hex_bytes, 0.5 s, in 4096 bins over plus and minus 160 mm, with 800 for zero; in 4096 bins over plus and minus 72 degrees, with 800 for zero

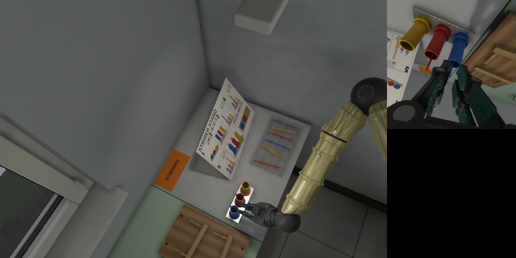R 45 1294 272, -58 75 31, -42 6 -91, 15. Base. Camera 1467, -12 88 45, 99 13 0

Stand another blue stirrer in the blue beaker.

93C49976B7FE8023E5DDB800800800
